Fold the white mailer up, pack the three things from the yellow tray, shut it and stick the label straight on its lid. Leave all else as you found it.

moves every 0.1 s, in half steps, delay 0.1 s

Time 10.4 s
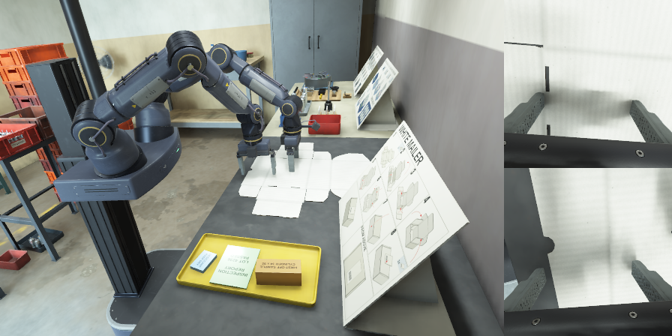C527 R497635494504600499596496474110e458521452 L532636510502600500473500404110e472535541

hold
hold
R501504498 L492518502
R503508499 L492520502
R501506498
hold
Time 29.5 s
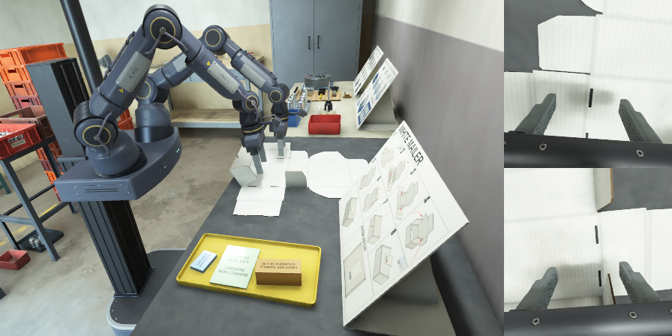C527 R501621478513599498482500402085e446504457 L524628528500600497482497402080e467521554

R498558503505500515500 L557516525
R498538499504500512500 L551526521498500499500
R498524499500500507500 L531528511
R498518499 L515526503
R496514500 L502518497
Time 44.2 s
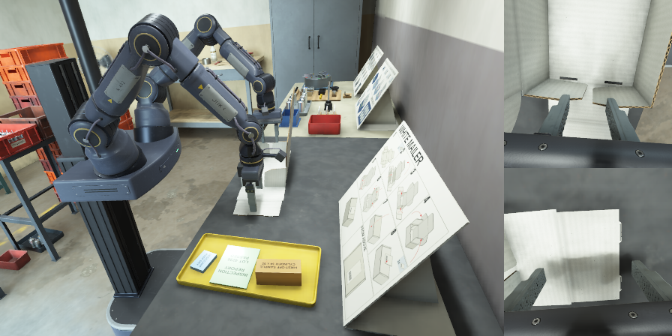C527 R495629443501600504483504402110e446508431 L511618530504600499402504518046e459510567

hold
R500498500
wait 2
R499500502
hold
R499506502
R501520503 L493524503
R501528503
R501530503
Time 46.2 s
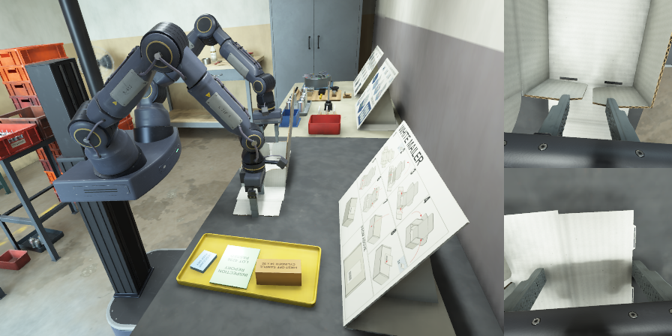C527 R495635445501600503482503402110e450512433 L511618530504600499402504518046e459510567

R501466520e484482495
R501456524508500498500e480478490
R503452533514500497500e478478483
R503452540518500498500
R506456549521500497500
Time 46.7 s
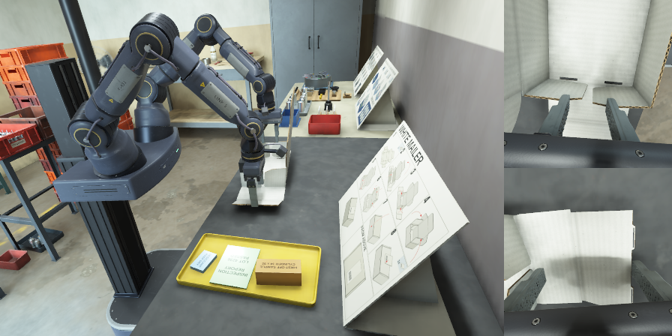C527 R496625448502600507482507402110e445506431 L511618530504600499402504518046e459510567

R507466559524500496500
R508482565521500497500
R509502570
R510518573508498498500
R509536570504498500500
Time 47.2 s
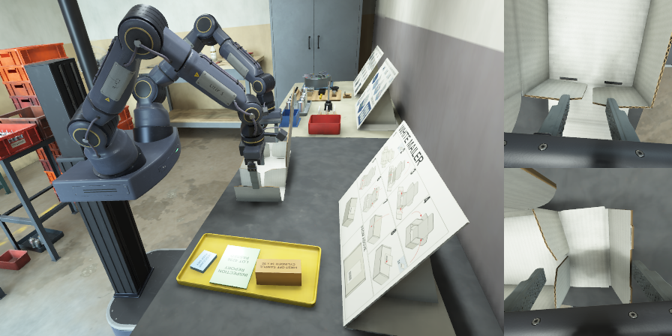C527 R498615461504599516482516403110e443504434 L511618530504600499402504518046e459511567

R507550562504498500500
R505560551503498499500
R502564530500498500500
R504546527501500498500
R501518506498500499500
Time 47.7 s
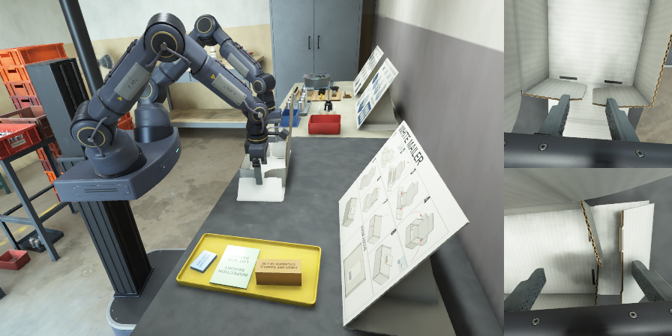C527 R500624474502599511483511402110e450509445 L511618530504600499402504518045e459511567

R495500475
R490492453498500499500
R490494446497500501500
R493508455497500501500
R494532472497500501500
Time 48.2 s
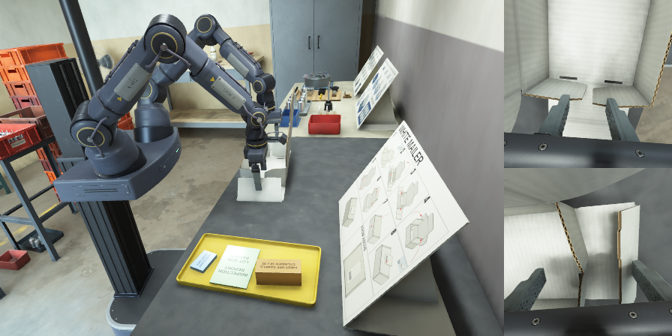C527 R499626466502600508482508402110e450509442 L511618530504600499402504518046e459510567

R496544488496500500500
R499538497494500501500
R501528503
R500520504
R501512506
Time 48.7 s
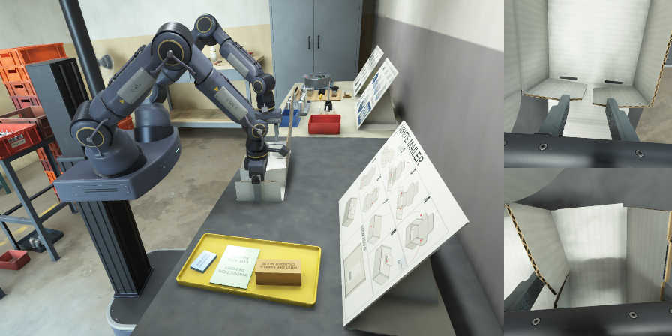C527 R498635463501600505482505402110e454515444 L511618530504600499402504518046e459510567

R502504511
R501498513
R501492513
R501480513
R501468513
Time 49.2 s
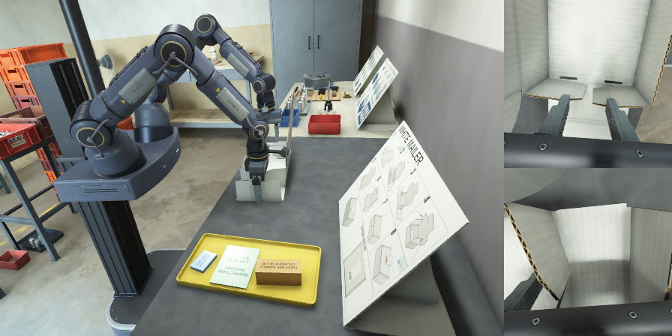C527 R499635464501600503482503402110e453514445 L511618530504600499402504518046e459510567

R501458517508498498500
R502450523514498497500
R505448529517500496500
R505446537519500496500
R508452543520500494500
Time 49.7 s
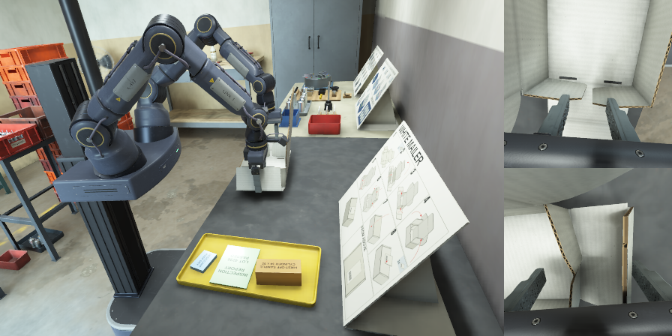C527 R499623467502599511482512402110e448507440 L511618530504600500402504518046e459510567

R513462549521500490500
R514474545516500489500
R506488523
hold
R499500502503500499500
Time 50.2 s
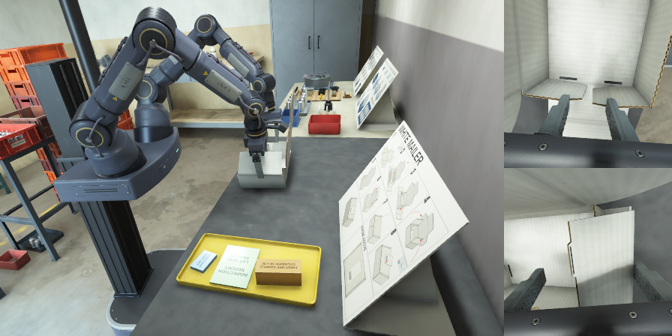C527 R502616475508597522483523404110e446505438 L511618530504600499402504518046e459510567

R499500502
R502496508509500497500
R508490522525502490500
R512488522541504484500
R513488513551504480500
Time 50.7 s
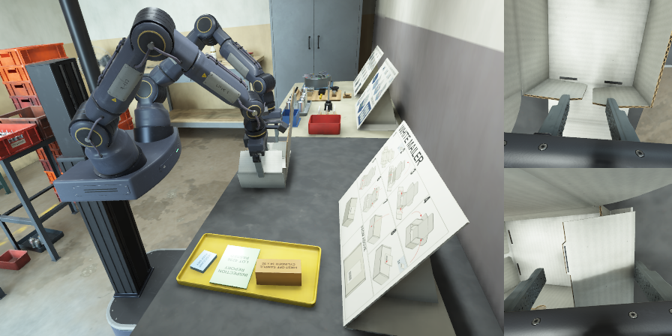C527 R503615478513593534484536408110e445508428 L511618530504600499402504518046e459510567

R513488501552506479500
R510490492548508481500
R507492490542508482500
R505494489534508484500
R503496492524506489460
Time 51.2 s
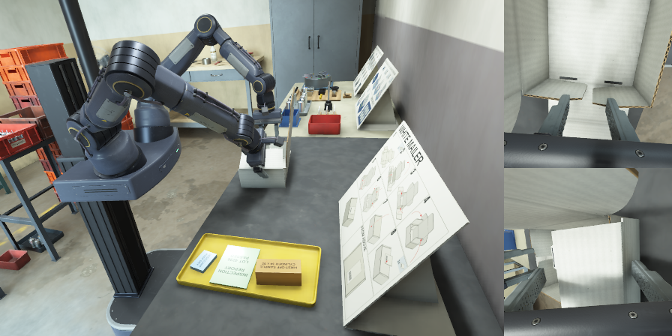C527 R505612477531568567488573432110e438527397 L511618530504600499402504518046e459510567

R501498498512502496460
R501498503503500499460
hold
R498500503500500500471
hold
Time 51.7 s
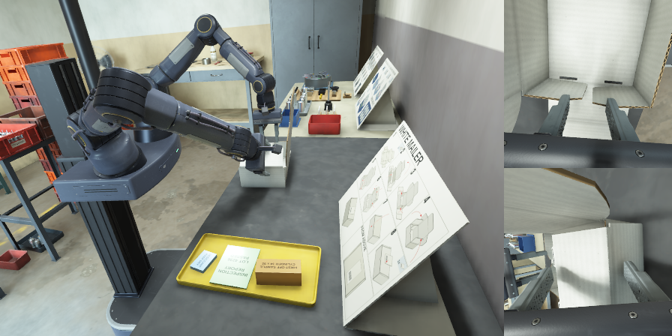C527 R506612476534561571489578438083e436531394 L511618530504600499402504518046e459510567

hold
hold
R498506503494504498471
R497516501480510494500
R496524502468514491500
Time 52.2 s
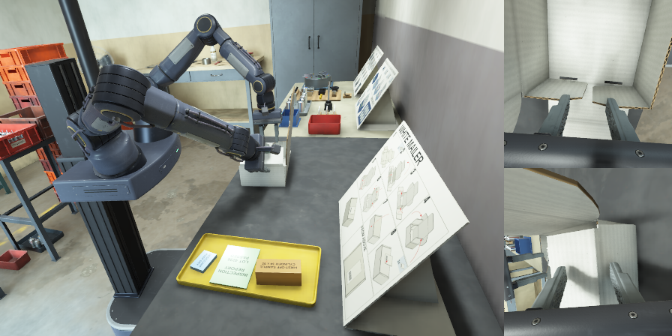C527 R506614474538566565488573433041e437527396 L511618530504600500402504518046e459510567

R496528507458514492500
R497526508453512491500
R498522511456510491500
R499522509458510492500
R499524509457508493500
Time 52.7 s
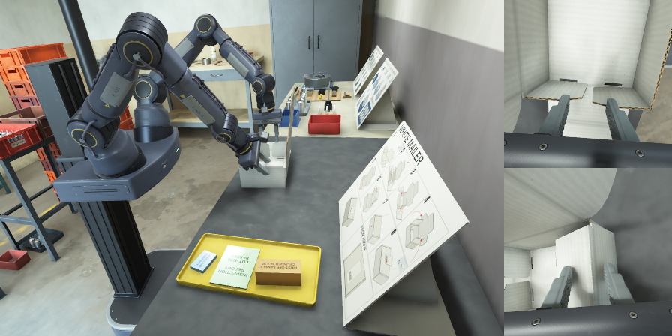C527 R505619474549580533485546412040e443508422 L511618529504600499402504518046e459511567

R502524508457504496500
R503526507459502497500
R502526504463502498500
R502522504468502498500 L494524506
R502518504474500500500
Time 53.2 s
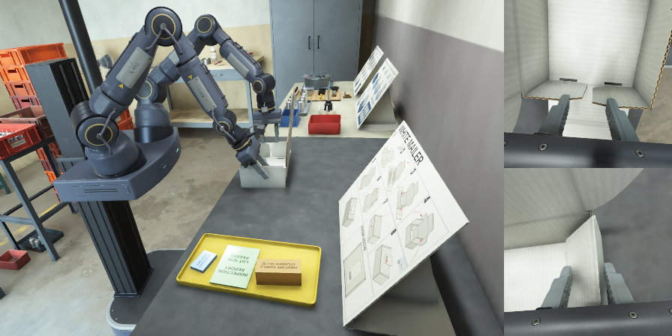C527 R505625475553585500483511402040e443503469 L511618530504600499402504518046e459511567

R501516503486500500500
R501514498493500500490
R503508492497500501490
R503504485500500500490
R503504481
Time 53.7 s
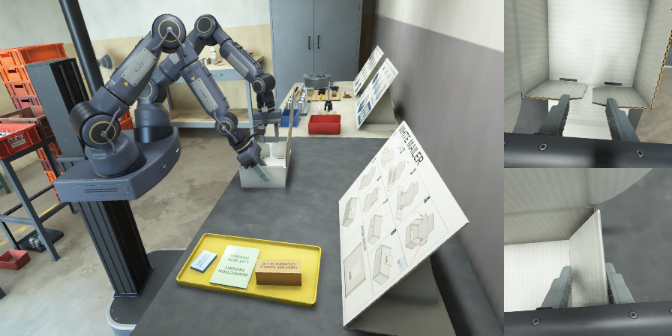C527 R506628475552585492483501401040e441508486 L511618530504600499402504518046e459511567

R503502481498502499474
R503500485
hold
hold
R504500500 L493524503501500503506
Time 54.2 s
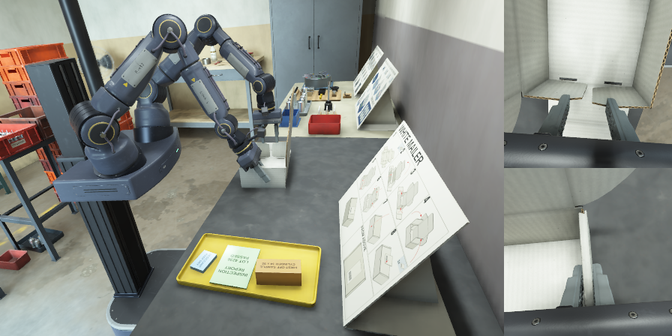C527 R505629472552585491482500402011e442508483 L511618530504600499402504518046e459511567

R506506499500500500497
R506512499
R506518499
R506526499499500497500
R506530499499500497500
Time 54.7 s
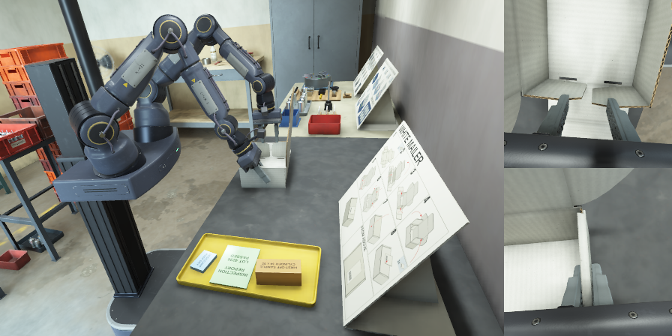C527 R506630471553584491482500402009e443509483 L510618530504600499402504518048e459510567

R503532499499500497500
R503534499500500496500
R501536498500500496500
hold
hold
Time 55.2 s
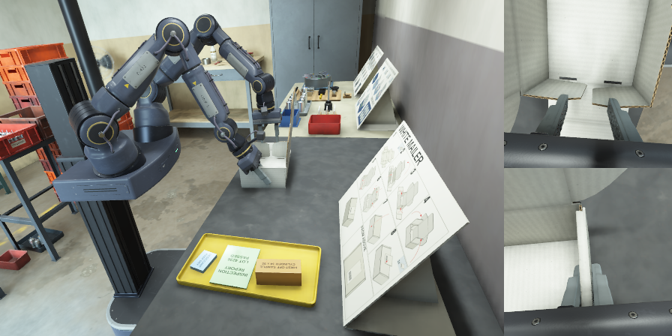C527 R506631471555583490482500402009e444511483 L510618530504600499402505518050e459510567

hold
hold
hold
R501534498500498493500
R501534498499498490500
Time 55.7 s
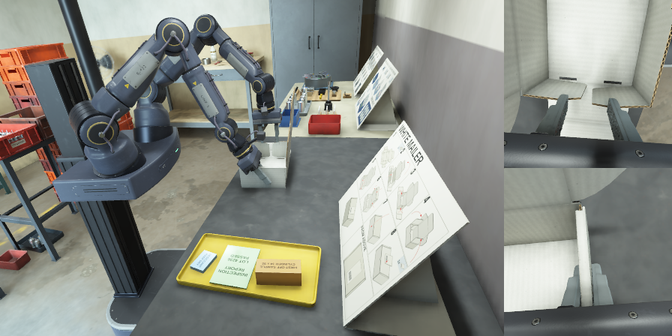C527 R506631471554583490482500402009e444511483 L510618530504600499402504518050e459511567

hold
hold
hold
R501536498
hold
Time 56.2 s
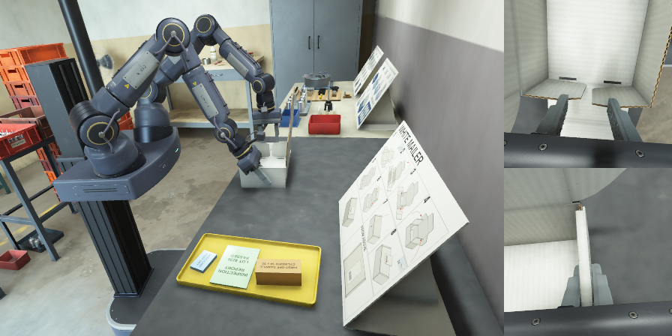C527 R506631471555583490482500402009e445511483 L510618530504600499402504518050e459511567

R501538498
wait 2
R501530498498500499500 L492502509
R502520501500498504500 L488482518500492504540
R503516499502498501500 L490468530500472504540
L497460538499450502540
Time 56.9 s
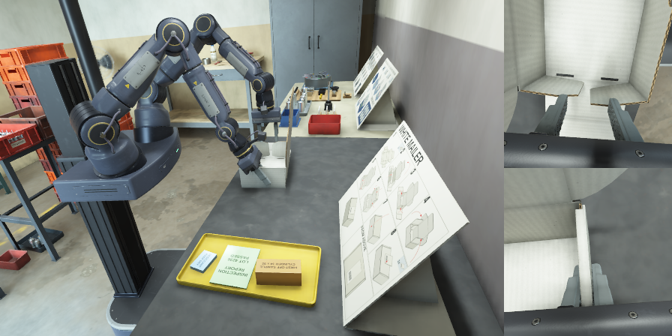C527 R506632471551585490482500402010e444510483 L509616532502600499401502516052e458509568

L500472548499436502540
L504484553498426503540
L507492555498422503527
L507498555498422503500
L509506556498420503500
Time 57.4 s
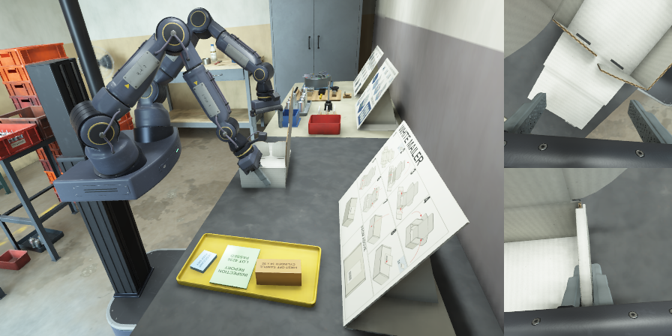C527 R505632471551586491483500402009e444510482 L510610545501600498409500458110e453504571

L511514553498420503500
L512528541499424502500
L511540531499428502500
L511552516499440502500
L510556507499452502500
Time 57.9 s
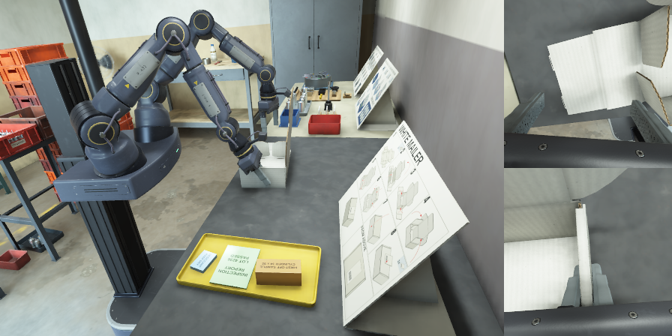C527 R505632471551586491483500402009e444510482 L513615558500600496460497408110e455506572

L508556498500472500500
L507550497
L504532498500500500500
L500512500
hold
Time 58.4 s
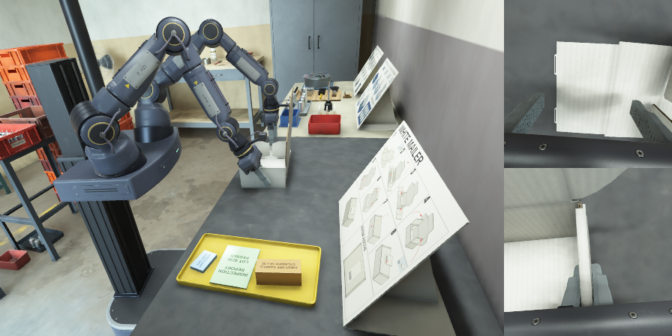C527 R505632471551586491483500402009e444510482 L515629558500600496483496402110e461514570

hold
L499510497
L500522496
L500528496
L499526494
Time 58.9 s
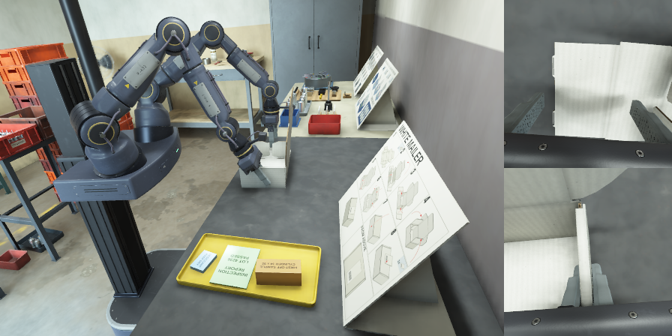C527 R505632471551586491483500402009e444510482 L515632558500600496482496402110e463517569

L499522494
L499514494
L498506492
L495500485
L496500481
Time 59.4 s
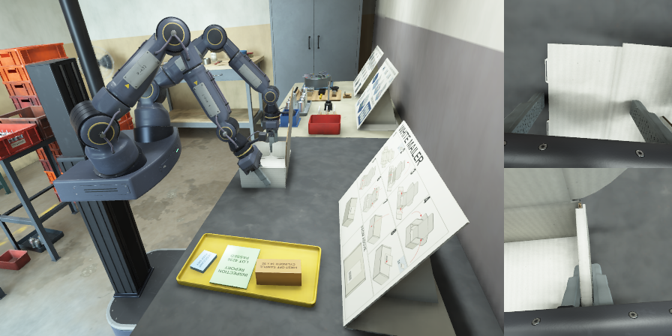C527 R505632471551586491483500402009e444510482 L515636557500600496482496402110e464519568

L496498483
L497492486
L497486486
L497478486
L496470483
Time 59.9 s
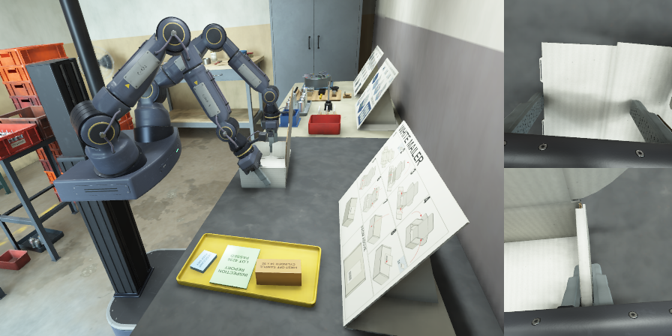C527 R505632471551586491483500402009e444510482 L515635556500600497483497402110e464518567

L495462478494500501500
L494454472490500501500
L492452464484502502500
L491454459481502504500
L490462449478500505500
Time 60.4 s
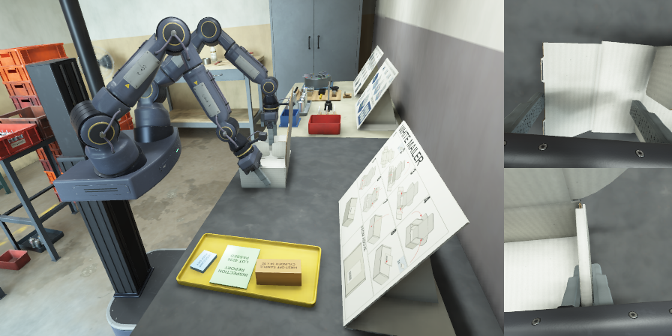C527 R505632471551586491483500402009e445510482 L515624553500600493483493402110e460512569

L489472443479500503500
L489486440484500502500
L489498443494500501500
R506514499 L489510440502502501500
L489516440506502499500
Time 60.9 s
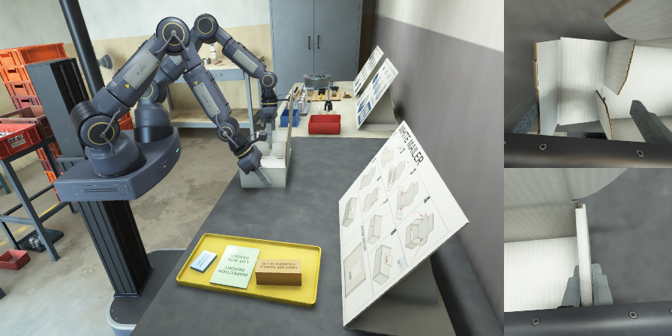C527 R505632471551586491483500402009e444510482 L512618539497598480483480404110e458509569

L490524449507500497500
L492530457508500498500
L494532465508500498500
L495526478508500498500
L501510510506500499500
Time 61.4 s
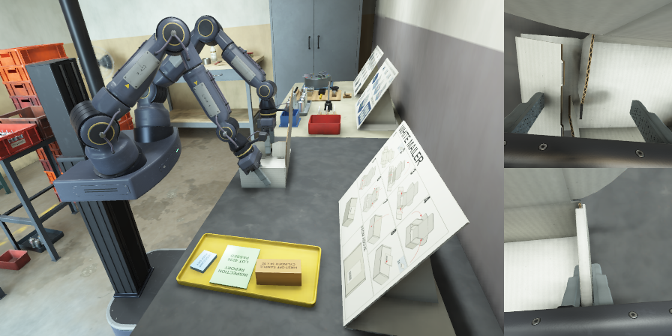C527 R505632471551586491483500402009e444510482 L510626526499599488482488402110e461512555

L506494539504500500500
L508492553503498499500
L508500550503500499500
L505520537504500500500
L504540519
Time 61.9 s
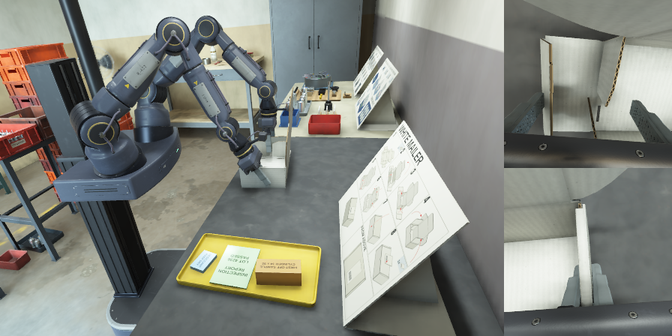C527 R505632471551586491483500402009e445510482 L511626536499600492482492402110e461511559

L502544508504500498500
L500534500504500498500
L499522494
L497516493
L497506491
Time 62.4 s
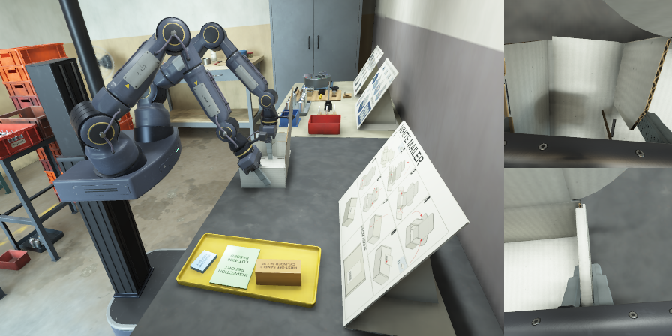C527 R505632471551586491483500402009e444510482 L512635538500600495482495402110e465517557

L497500486
L496494488
L496486488
L496474488
L495464485496500502500
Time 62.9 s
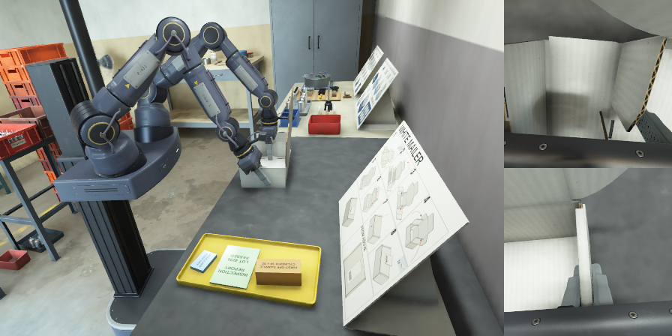C527 R506632471551586491483500402009e444510482 L512635537500600496482496402110e464516556

L494454480492500502500
L495448475486500503500
L493446467482500502500
L492448461479500503500
L494458453478500500500
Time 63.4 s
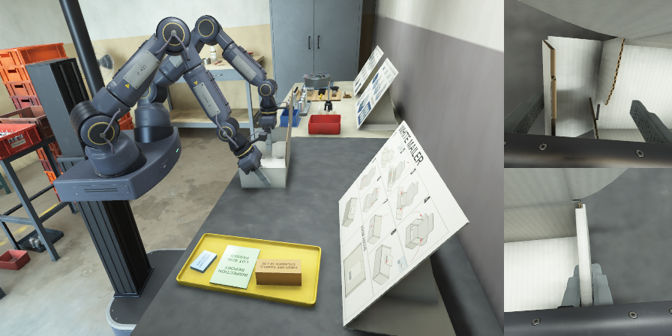C527 R506632471551586491483500402009e445510482 L511621533499599487483487402110e459509562

L497468453481500497500
L498480466485500497500
hold
hold
hold
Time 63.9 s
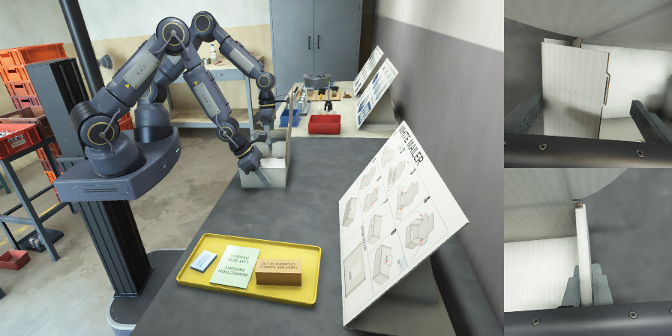C527 R506632471551586491483500402009e444510482 L511616526500597476483476404110e457507564

L500494481481498500500
L502488471463498498500
L507488478452496497500e501540594
L510488488444494497500
L513490499446492496500
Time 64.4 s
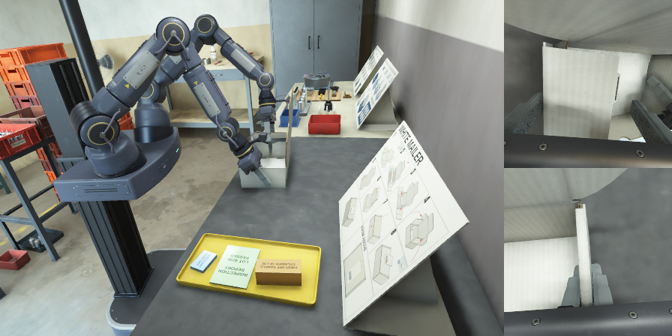C527 R506632471551586491483500402009e445510482 L512614521501587450485451414110e458515582

L511490505450492496500
L507492507459492497500
L506494506468494498460
L503496502481496500460
L501498498493500500460
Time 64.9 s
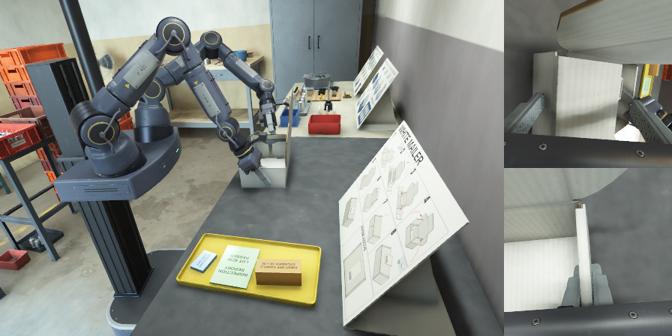C527 R506632471551586491483500402009e445510482 L514612523507562422488423437110e455528600

hold
L498500496500500500465
hold
hold
hold
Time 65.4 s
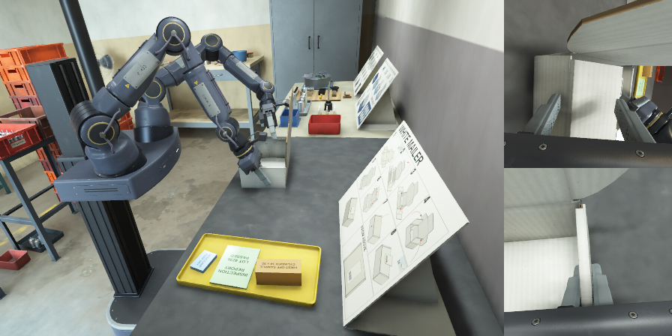C527 R506632471551586491483500402009e445510482 L515612524508561421488422438068e455529600

L497500493501500498472
L498510499511494490500
L498518496523488484500
L495524492532484480500
L496528495539484477500
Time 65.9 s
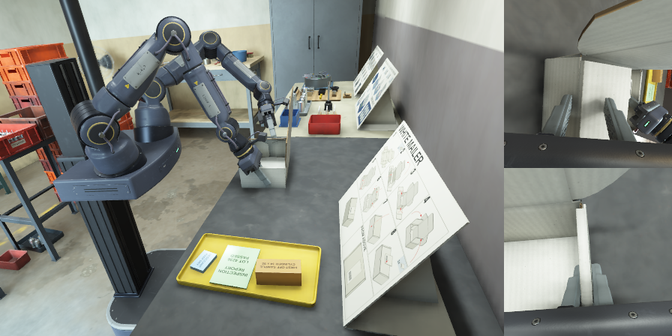C527 R506632471551586492483501402009e445510482 L515614526519570431486432428041e453522597

L495526492539488477500
L497526491539490477500
L497524491540492478497
L497524491538496482500
L498526492537498483509
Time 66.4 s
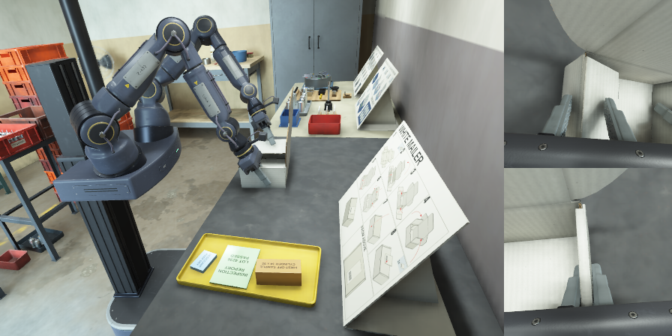C527 R506632471551586491482500402009e445510482 L515620525542583462483466408041e455507573

L499528494536498485500
L497526493532498487500
L499524494527498491500
L499520497519500496500
L501516498513500499486
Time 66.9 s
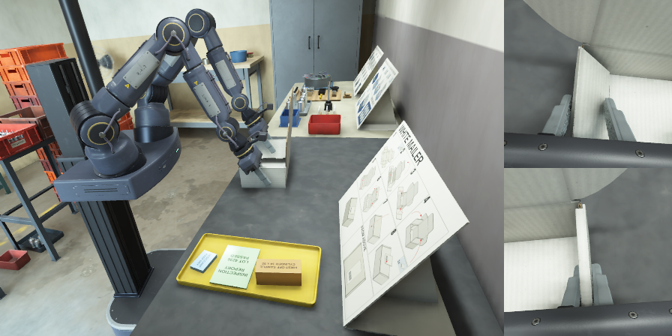C527 R506632471551586491482500402009e445510482 L514626524552584487482496402041e455505541

L502510504506500499500
L505506510501500498490
L509504515500500500476
L508504517500500500474
L507502512
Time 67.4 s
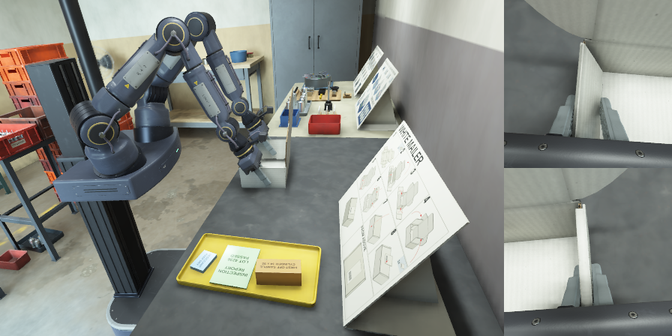C527 R506632471551586491482500402009e445510482 L515628526552585490482499402029e456506540

hold
hold
hold
hold
hold
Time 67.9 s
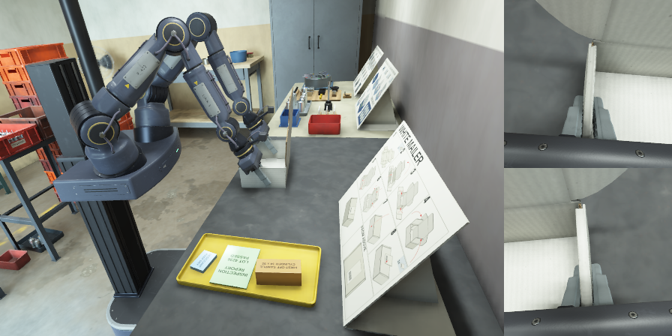C527 R506632471551586491483500402009e445510482 L516628528552585490482499402011e457507542

L504502498501500498497
L504508498
L506516499
L506526499
L504534498
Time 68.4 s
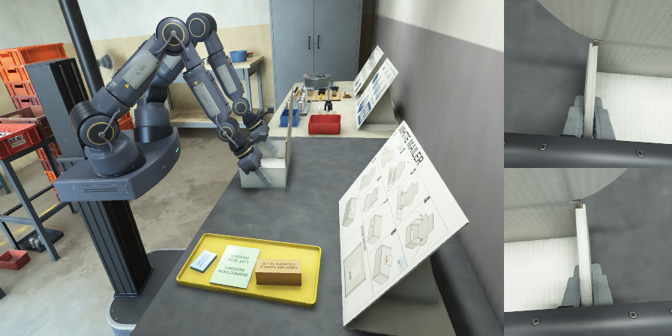C527 R506632471551586491483500402009e445510482 L516629528553584490483500401009e457507542

L501536498499500497500
L500538500498502496500
L500544500498502496500
hold
hold
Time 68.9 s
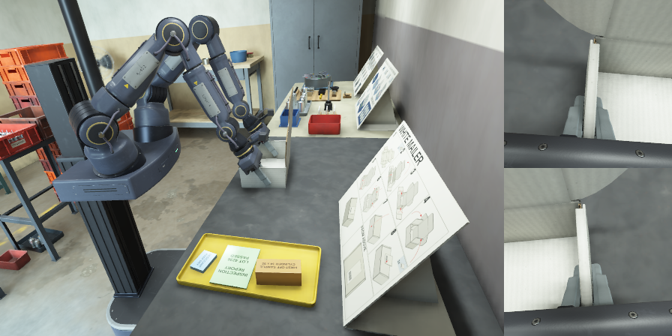C527 R506632471551586491483501402009e445510482 L517631528555583490483500401010e459509543

hold
hold
hold
hold
R500506500498500496511 L496520500501502498511
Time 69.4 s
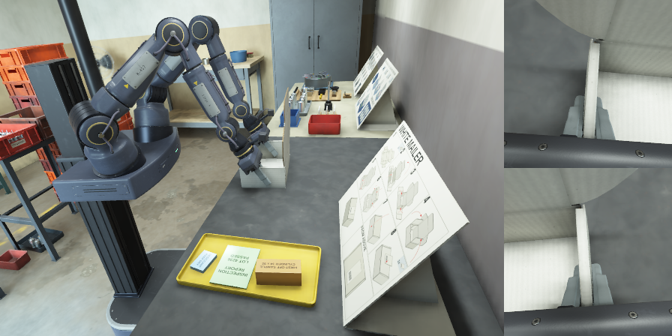C527 R506632471551586491483501402009e445510482 L516631528554584490483500401009e459509543

R497500501498500496525 L494504498501502503525
R496498502500500496500 L494498498
hold
R496500500
L496500500499500497500
